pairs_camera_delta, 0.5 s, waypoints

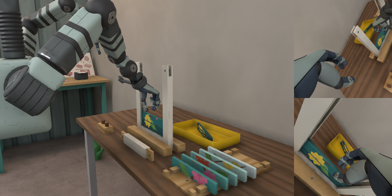R 14 44 1074, 4 98 22, 87 -14 47, 18, tips 12 23 104, 20 54 105, 5 54 105, -9 35 51. L -205 -220 1219, 1 98 21, -99 5 -16, 30, tips 13 -18 104, 20 -61 105, 5 -61 105, -8 -34 55. Base. Camera 422, -3 -98 -21

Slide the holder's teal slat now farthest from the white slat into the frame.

R: position x=-14 y=+36 z=-106 rotation rx=+0.1 ry=-0.3 rz=+0.1 grip=+1 thumb thumb_x=+0 thumb_y=+0 thumb_z=+0 index index_x=+0 index_y=+1 index_z=+0 middle middle_x=+0 middle_y=+1 middle_z=+1 ring ring_x=+0 ring_y=-1 ring_z=+4 | L: position x=+0 y=+0 z=+0 grip=+1 thumb thumb_x=+0 thumb_y=+1 thumb_z=+0 index index_x=+0 index_y=+0 index_z=+0 middle middle_x=+0 middle_y=+0 middle_z=+0 ring ring_x=+0 ring_y=+0 ring_z=+0 | base forward=+0 left=+0 turn_left=+0.0
